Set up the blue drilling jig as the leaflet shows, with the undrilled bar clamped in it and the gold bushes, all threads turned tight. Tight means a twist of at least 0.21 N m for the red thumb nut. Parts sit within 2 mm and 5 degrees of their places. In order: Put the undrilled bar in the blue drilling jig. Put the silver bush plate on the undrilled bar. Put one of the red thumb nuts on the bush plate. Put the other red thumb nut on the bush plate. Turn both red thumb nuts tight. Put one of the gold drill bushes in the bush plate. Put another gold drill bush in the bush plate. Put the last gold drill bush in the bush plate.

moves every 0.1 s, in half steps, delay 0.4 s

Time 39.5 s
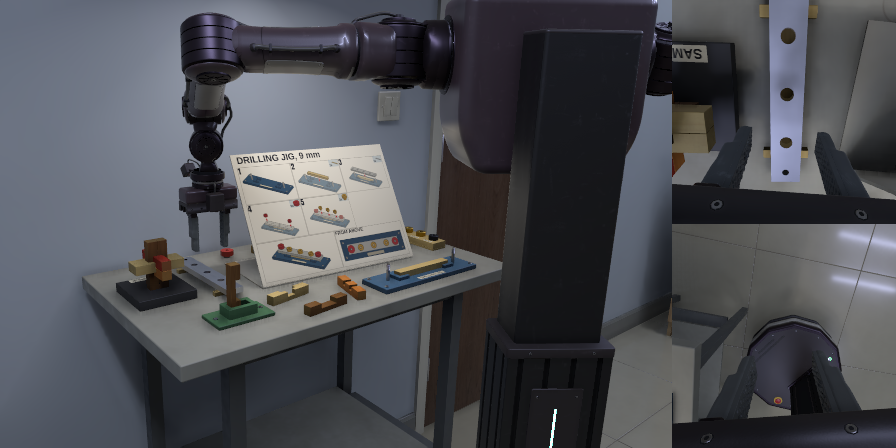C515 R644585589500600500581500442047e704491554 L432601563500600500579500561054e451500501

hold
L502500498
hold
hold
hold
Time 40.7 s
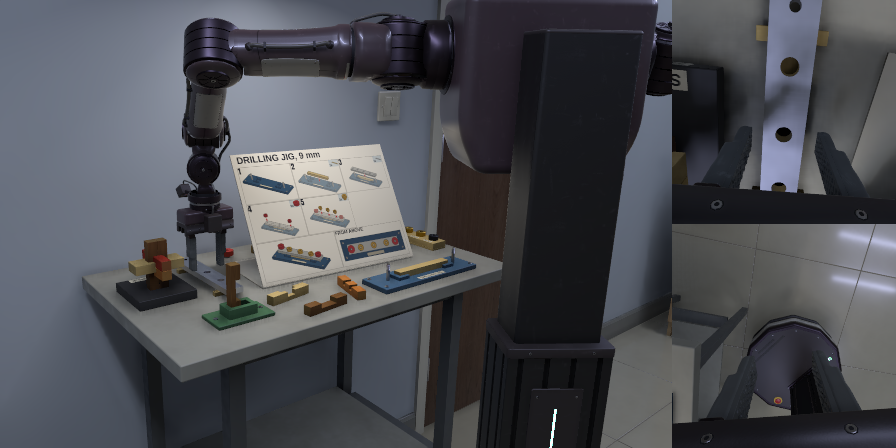C515 R644585589500600500581500442047e704491554 L431612566499600500578500563054e450501507

L499526496
L502522498
hold
L502500498
L502498498
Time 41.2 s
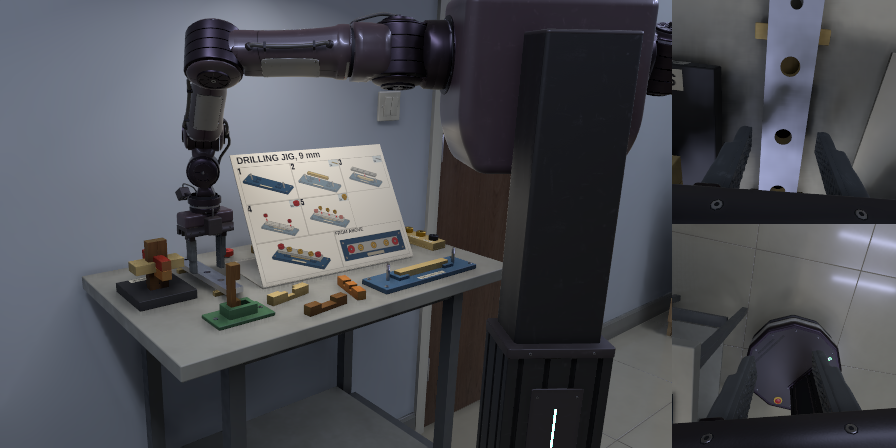C515 R644585589500600500581500442047e704491554 L431615566500600500577500564054e450501509

L502498498500500500460
L502498500500500500460
L502498500500500500460
hold
L502498498500500502462
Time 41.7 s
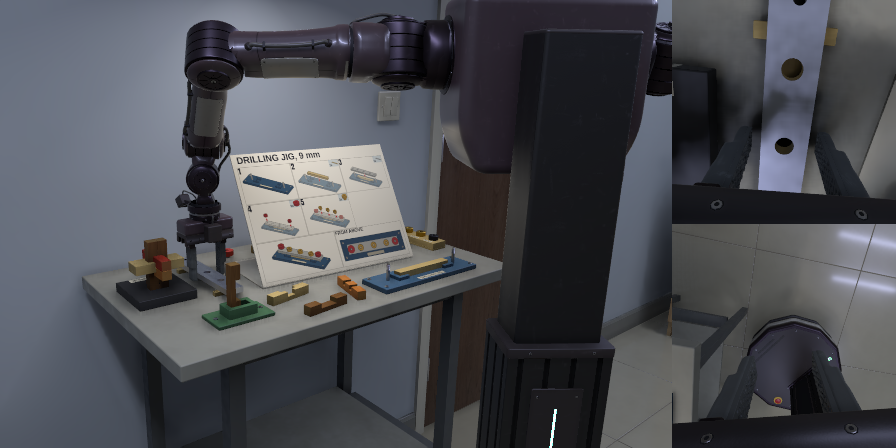C515 R644585589500600500581500442047e704491554 L431618565500600500577500564054e450502510

hold
hold
hold
hold
hold
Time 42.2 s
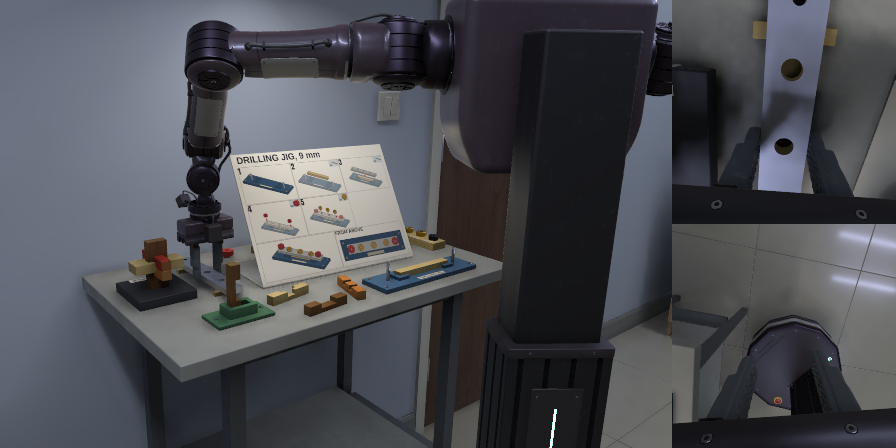C515 R644585589500600500581500442047e704491554 L431618566500600499577500564038e450502510

L502476498
L502450498
L505424495502500500500
L508406488502502500500e507496452
L517402472500508500500e511500439
L526408456500516500500e513498430
Re497498505 L537420438500520500500e520482427
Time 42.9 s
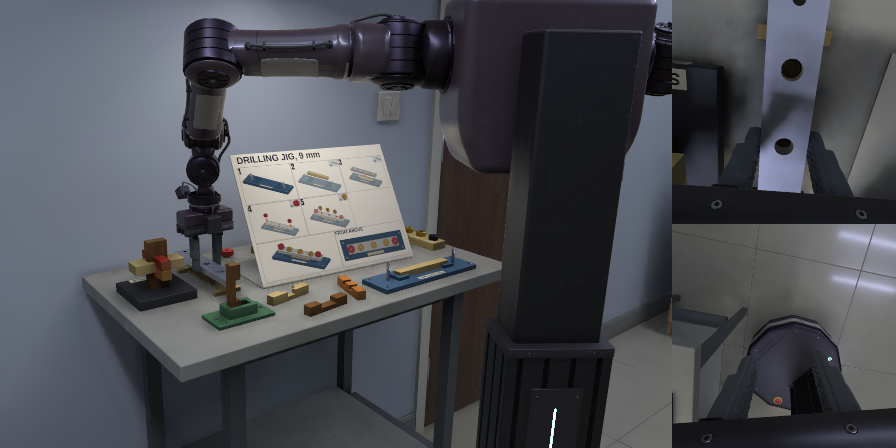C515 R644585589500600500581500442047e704491554 L431608565500600500577500564038e450500504

Re498498502 L542430425500524500500e528462423
L545434418500526498500e536446424
L548436419500526498500e544432430
L551444427500526500500e550420441
L553456435498528500500e552420453
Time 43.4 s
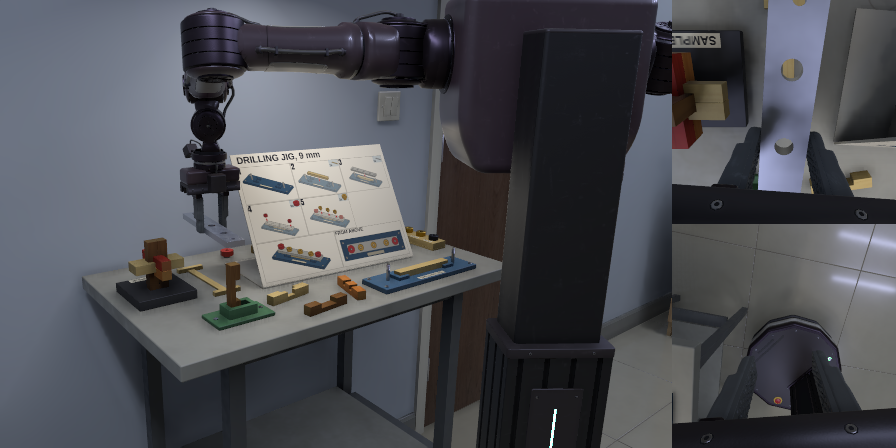C515 R644585589500600500581500442047e704491554 L438585552499600501586500551038e456496483

L549476456500524500500e541446470
L545500479500518498500e519482482
L551528500500520498500
L558548515500522500500
L558546523500520500500
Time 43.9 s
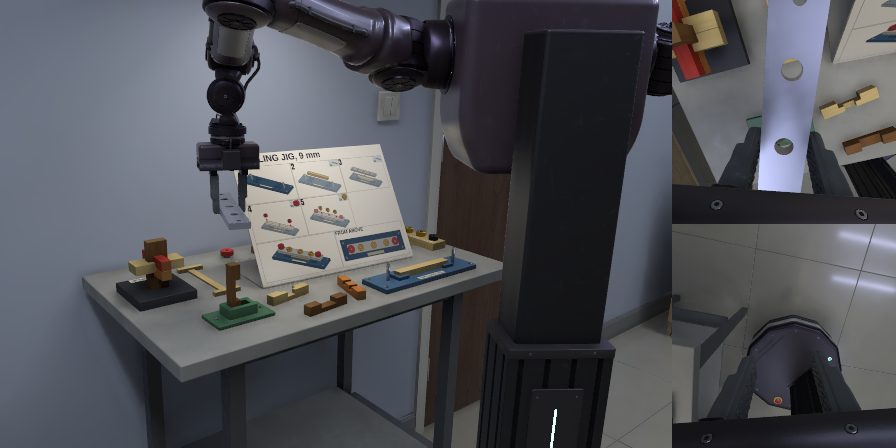C515 R644585589500600500581500442047e703491554 L452573534499600501596500529038e469477468

L552534527500516500500
L548526525500518500500
L550522527500524500500
L563520539500530500500
L575518551502534500500
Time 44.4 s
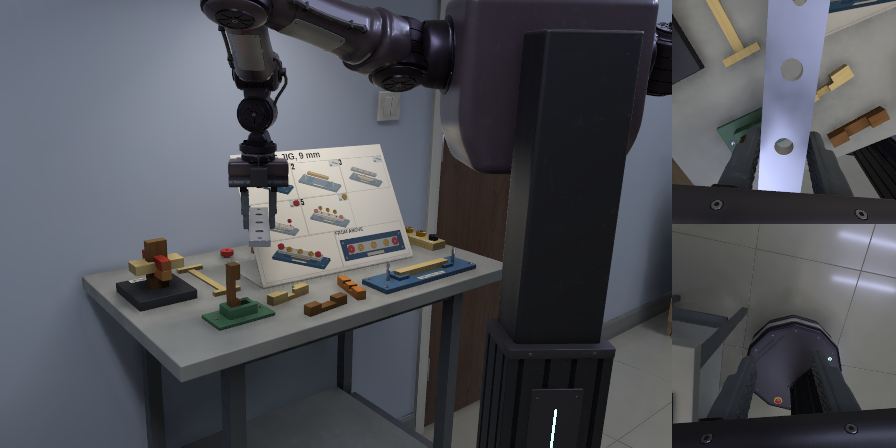C515 R644585589500600500581500442047e703491554 L466583539500600500599500511038e464480473

L580514554502534500500
L575512551500532500500
L575510551500534500500
L579508552500538500500
L582508553500538500500
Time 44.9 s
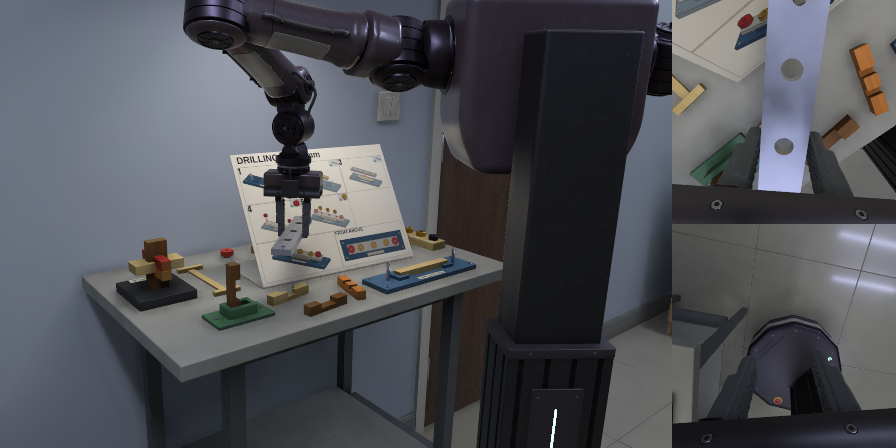C515 R644585589500600500581500442047e703491554 L483589551500600500598500483038e454488491

L582510555500538500500e508564623
L582510555502538500500e521552620
L580510556502538500500e531534618
L579510552500536500500e541518618
L573508549500534500500e546498609
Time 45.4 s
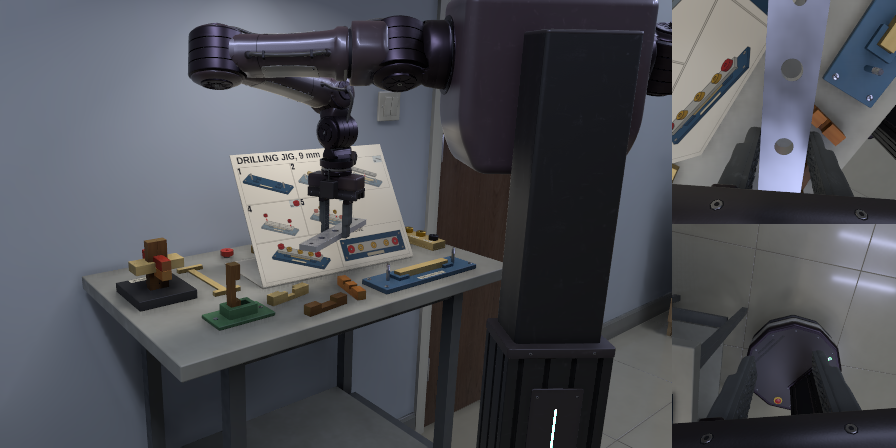C515 R644585589500600500581500442047e704491554 L505593566500600500586500450038e450505522

L556504538500526500500e541486584
L538502525502518500500e531488553
L518500511502510498500e515492524
hold
hold
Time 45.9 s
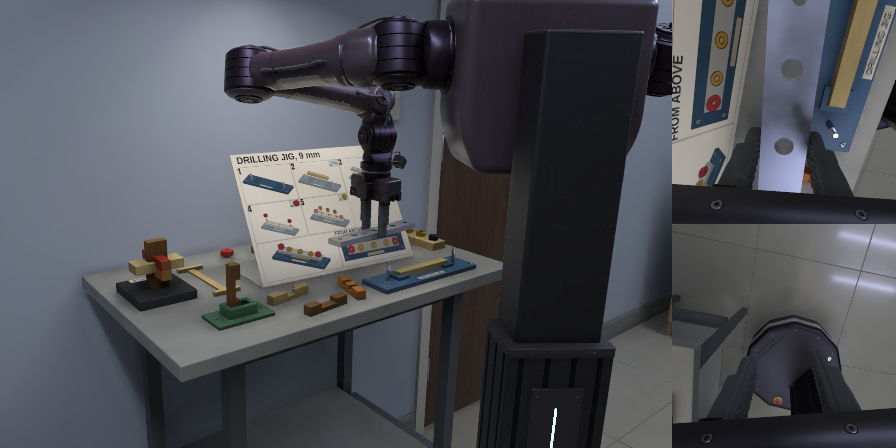C515 R644585589500600500581500442047e704491554 L524596581500600500566500425038e460509551

hold
hold
hold
hold
L499498496
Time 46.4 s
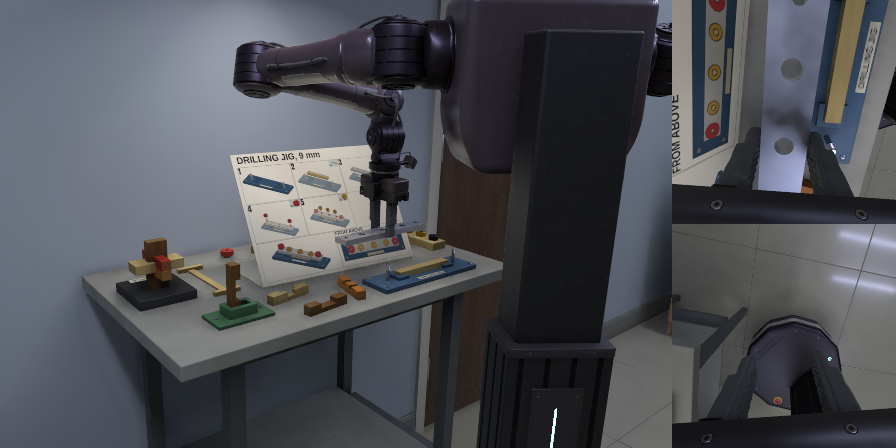C515 R644585589500600500581500442047e704491554 L526596582501600500563500422038e462508554

hold
hold
hold
L520500498500500502500e519498527
L546504495e534490550
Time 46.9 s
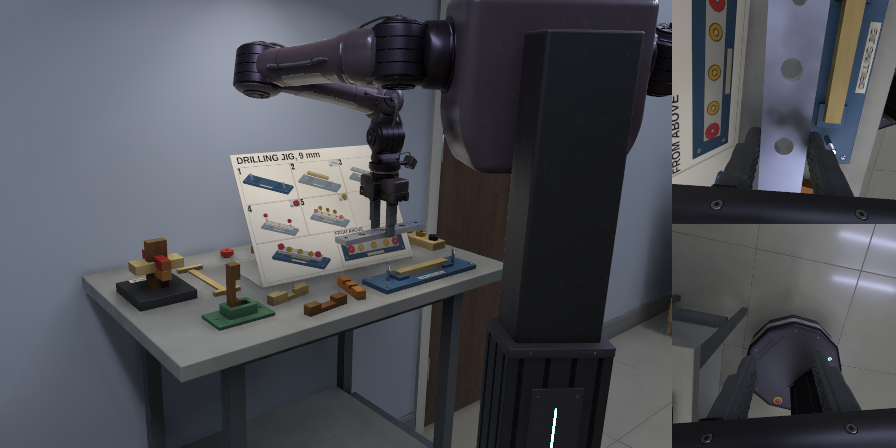C515 R644585589500600500581500442047e704491554 L526597582501600500563500422038e462508553

L572506494e557480573
L588508493e575472583
L580516495e577488571
L560524494e560512545
L533532494e533524522
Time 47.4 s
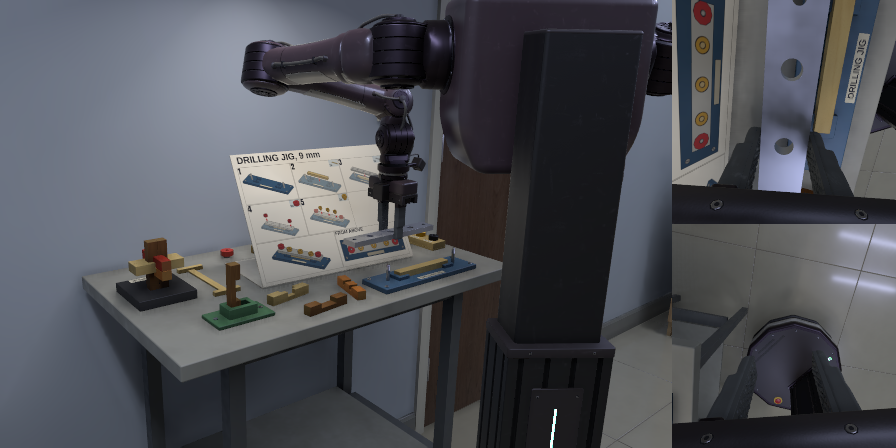C515 R644585589500600500581500442047e704491554 L535598582500600500563500422038e469506563

L513536495e516524509
L502528498e507516503
L500516498e504510501
L500514498e504508501
L500520498
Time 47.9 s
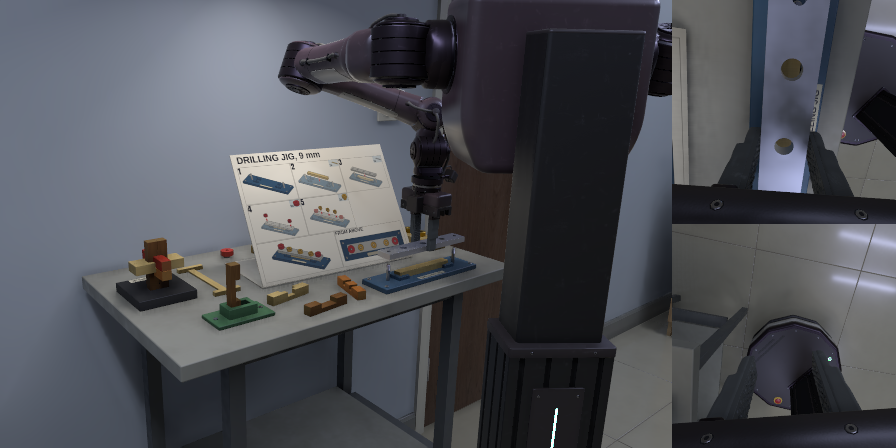C515 R644585589500600500581500442047e704491554 L550606582500600500563500422038e482508575

L498522498
L498522498
L498516498
hold
hold
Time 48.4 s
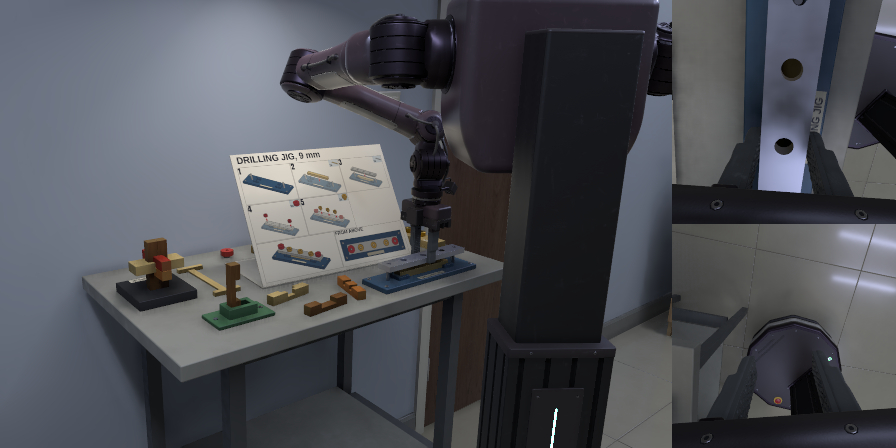C515 R644585589500600500581500442047e704491554 L550611582500600500563500422038e484511575

hold
L497508496
L497502496
L496500499
hold
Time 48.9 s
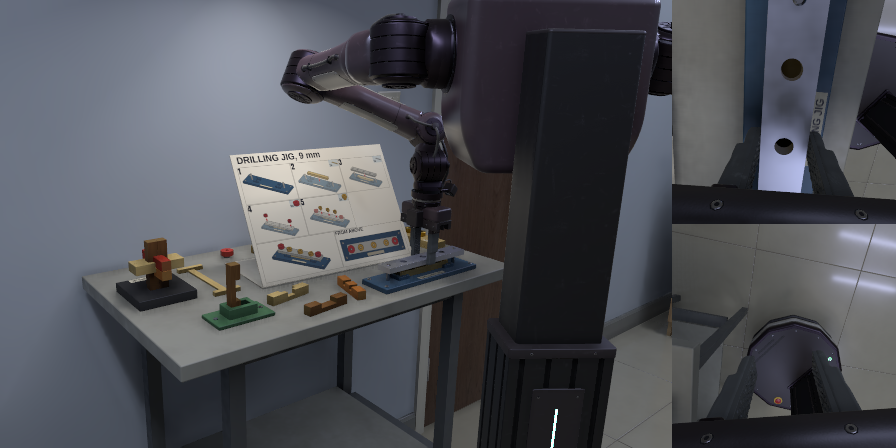C515 R644585589500600500581500442047e703491554 L550611582500600500563500422038e484511575

L497500496
L501500494
L501502494
L497502496
L498508498
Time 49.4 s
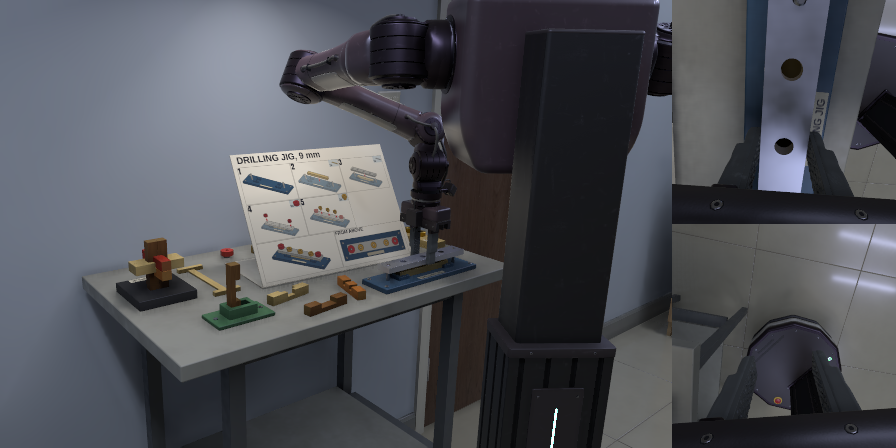C515 R644585589500600500581500442047e704491554 L550611582500600500563500422038e483511575

L498514498
L498516498
hold
hold
L498508498
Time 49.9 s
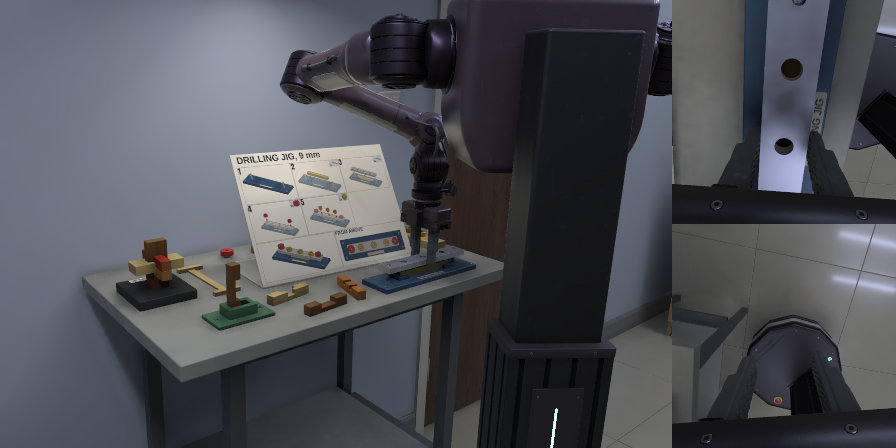C515 R644585589500600500581501442047e704491554 L550611581500600500563501422038e484511575

L498502498
L496500499
hold
L500500498
L504498497
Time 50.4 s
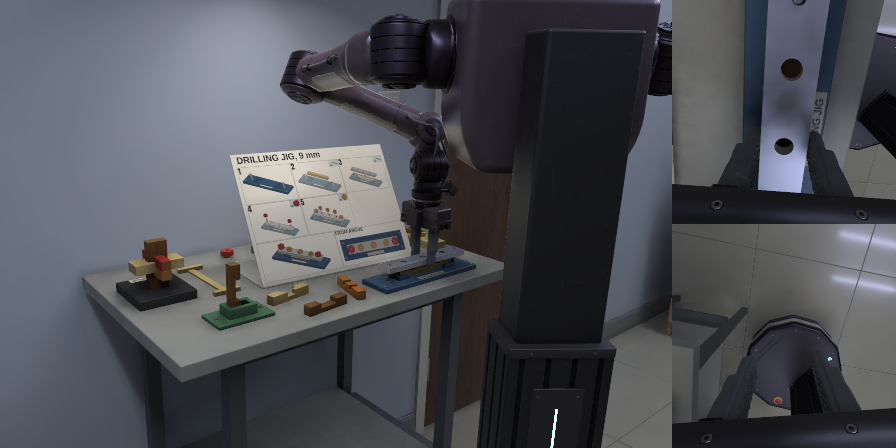C515 R644586589500600500581500442047e703491554 L550611581500600500563500422038e483511575

hold
L499498496
L500498498
L498498502
L498498500
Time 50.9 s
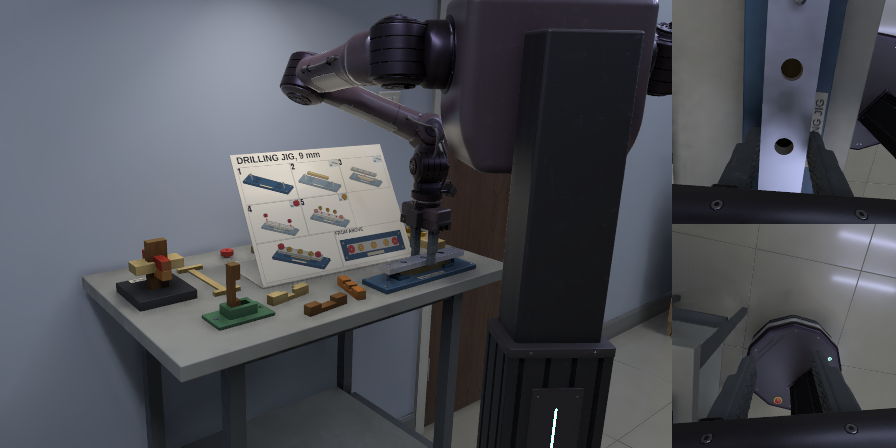C515 R644585589500600500581500442047e704491554 L550612581500600500563500422038e484512575

L500498498
L500504498
L500510498
L500508498
hold
hold
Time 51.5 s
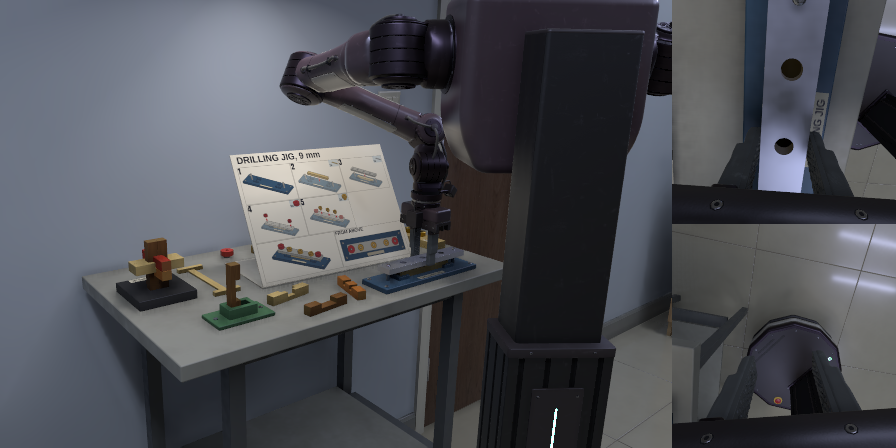C515 R644585589500600500581500442047e704491554 L550612582500600500563500422038e483512575

L500502498500500500511
hold
hold
hold
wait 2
L497488496
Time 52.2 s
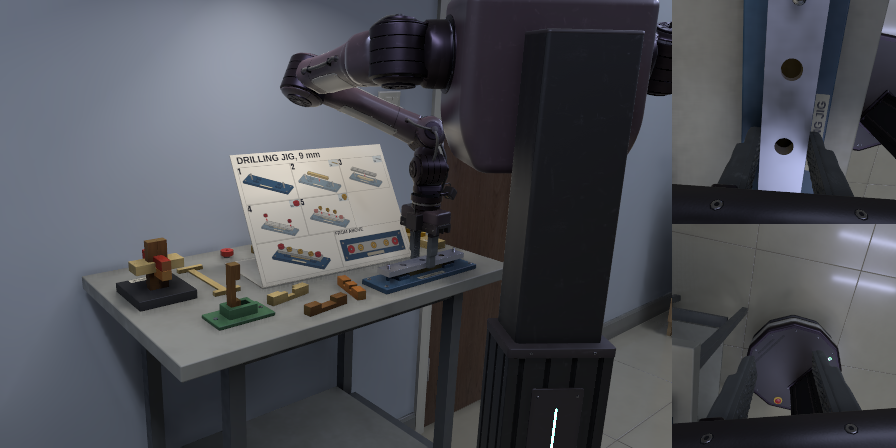C515 R644585589500600500581500442047e704491554 L550614582500600500563500422047e484513575

L497468496e494480501
L489452496e485468497
L476446490e471468485
L451458479500502500497e451472467
L424478466500502500497e430482442
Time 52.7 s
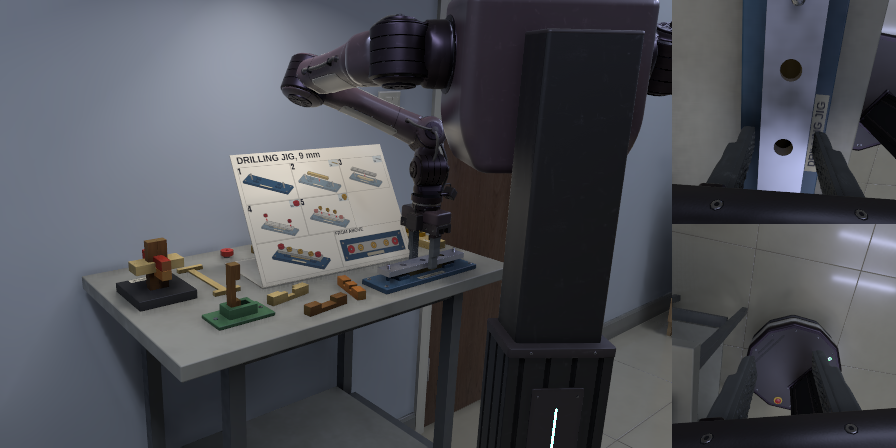C515 R644585589500600500581500442047e704491554 L550612581500600500563500422049e483511575

L406494459e418486422
L400500458e419490406
L400500458500502500500e424490392
L402498458e436490382
L402498458500502500500
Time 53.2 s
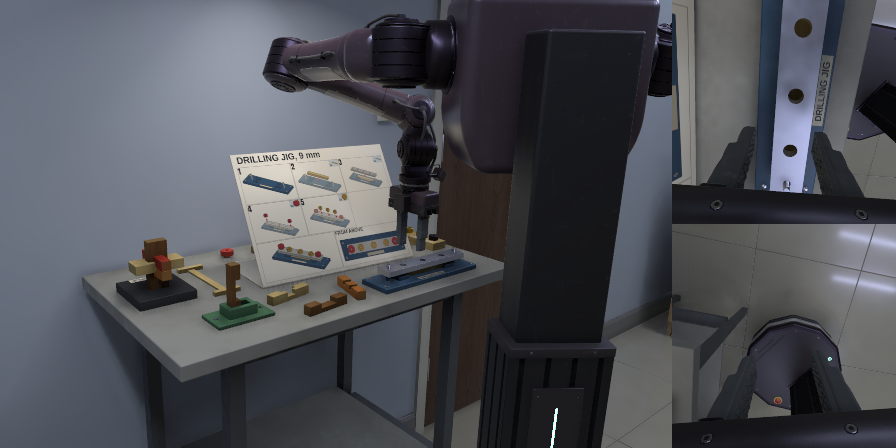C515 R644585589500600500581500442047e704491554 L537602576500600500562500421046e468504562

L402498458
L400498456498502500500
L400498458
L400500458500502502500
L402500458
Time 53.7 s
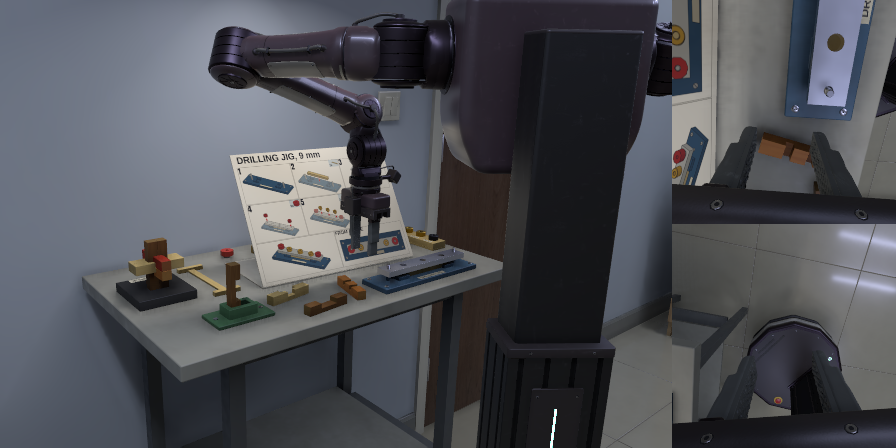C515 R644585589500600500581500442047e704491554 L510602565501600500561500421046e451502526

L402498458500502502500e524502393
L402498458e527502407
L402498466500502500500e526502434
L399498481e515498462
L396500502500502500500e501498496
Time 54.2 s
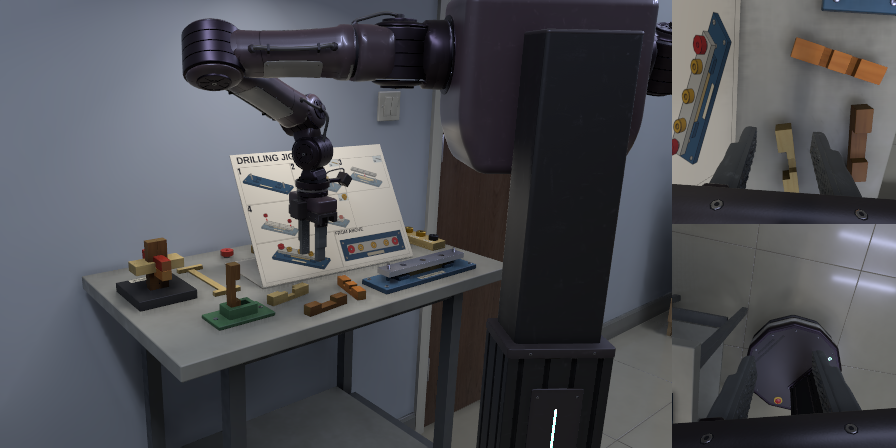C515 R644585589500600500581500442047e704491554 L483602553500600500560500420046e453502491

L398502522500504502500e490500522
L406500543e481504549
L416500559
L424500568500502500500
L429500573
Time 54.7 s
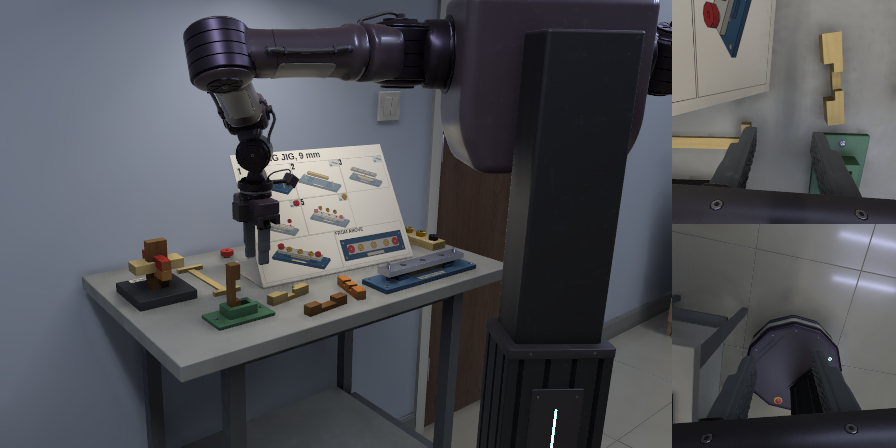C515 R644585589500600500581500442047e703491554 L455602548501600500558500418046e456502483

L429500575500502502500
L429500575
L434500578
L443500584500502502500
L470500589
